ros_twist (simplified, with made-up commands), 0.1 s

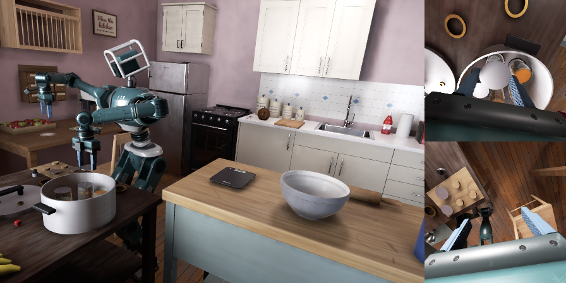R 398 -299 287, -1 0 -100, 0 -100 0, 100. L 449 363 183, -1 -1 -100, -34 94 0, 60. Base. Camera 905 1476 633, -72 -64 -27, -68 73 8

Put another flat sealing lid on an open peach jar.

right_twist: {linear: {x: 0.000, y: 0.000, z: 0.000}, angular: {x: 0.00, y: 0.00, z: 0.00}}
right_gripper: {position: 0.100}
left_twist: {linear: {x: 0.011, y: 0.129, z: 0.000}, angular: {x: -0.01, y: -0.03, z: 0.13}}
left_gripper: {position: 0.051}
cmd_vel: {linear: {x: 0.000, y: 0.000}, angular: {z: 0.00}}
